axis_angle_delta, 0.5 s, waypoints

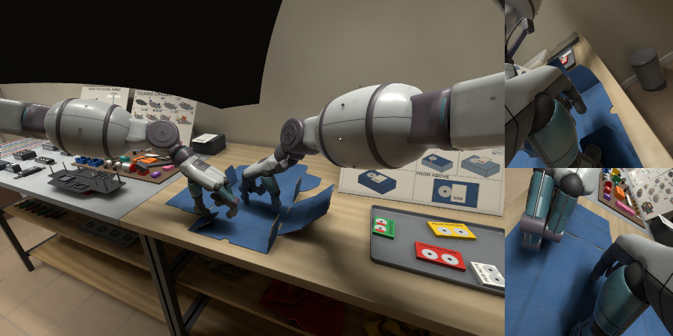R 664 -31 873, 0 0 -100, 22 98 0, 54, tips 21 7 154, 22 108 155, 8 54 91. L 556 44 888, 1 -20 -98, 1 98 -20, 35, tips 22 -20 139, 24 -95 139, 9 -54 92. Base. Camera 116 -264 1279, 82 38 -43, 40 -92 -4

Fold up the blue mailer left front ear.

right position: -0.1 -0.2 -1.5; rotation: 0.89 0.37 -0.28 0.4; gripper: 5.7; thumb: 0.1 -0.2 0.0; index: 0.0 0.3 0.0; middle: 0.0 0.0 -0.1
left position: 0.1 0.0 -0.3; rotation: -0.99 -0.02 0.14 0.2; gripper: 3.5; thumb: 0.1 0.0 -0.2; index: 0.0 0.0 0.1; middle: 0.0 0.0 0.0
base: 0.0 0.0 0.0
